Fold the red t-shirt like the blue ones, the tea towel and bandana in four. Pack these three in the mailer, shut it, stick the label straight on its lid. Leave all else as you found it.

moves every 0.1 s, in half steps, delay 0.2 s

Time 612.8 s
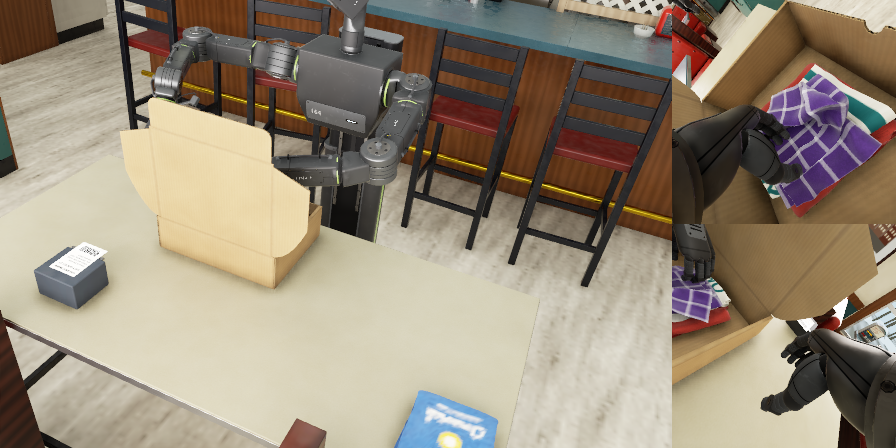C535 R399711619501600500484500401059t513504605i517575605m503575606r490575603l477576591e406665717 L464739575524597489588474461036t513485604i518437605m503436605r490436602l477434592e546678572

L504508507495500487500
L504512507494500483500
L504516507490500480500
L505516504492500484500
L505516502494500488500
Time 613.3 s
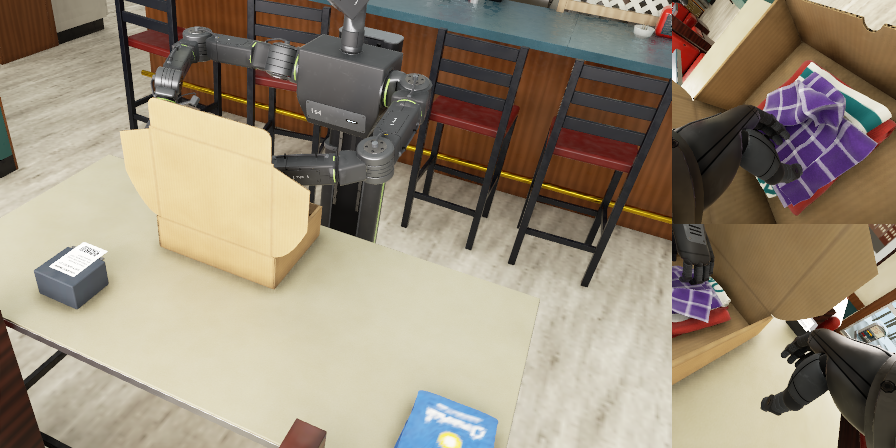C535 R399711619501600500484500401059t513504605i517575605m503575606r490575603l477576591e406665717 L464741576530595487587468462036t513485604i518437605m503436605r490436602l477434592e544678573

L509512500
L514510497
L518506495
L520502494
L519500493
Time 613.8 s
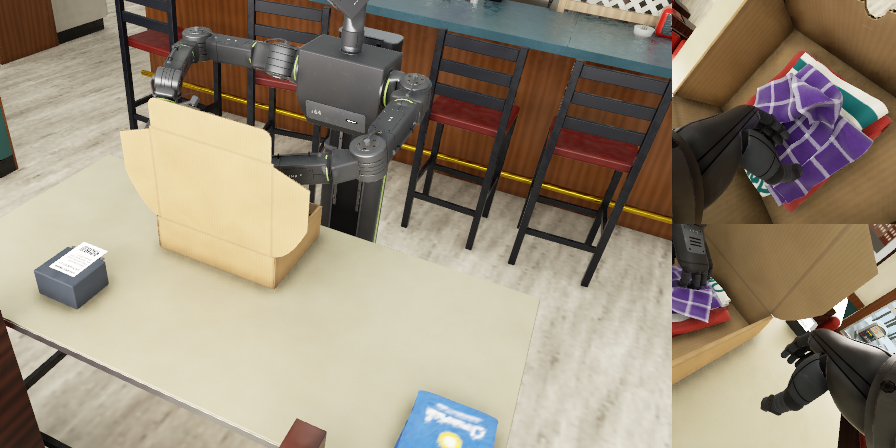C535 R399712619501600500484500401059t513504605i517575605m503575606r490575603l477576591e406665717 L465744576537591484583459463036t513485604i518437605m503436605r490436602l477434592e540678575

L519498493
L519498493
L518498495
L514498497
L511498499
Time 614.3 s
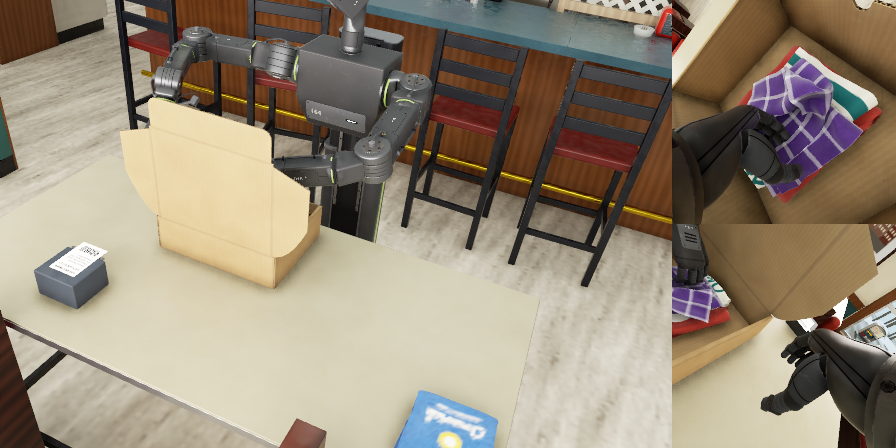C535 R399711619501600500484500401059t513504605i517575605m503575606r490575603l477576591e406665717 L469744574537591483583459463036t513485604i518437605m503436605r490436602l477434592e543678573

L506498499
hold
hold
hold
L503498501498502501500
L504498500496504502500
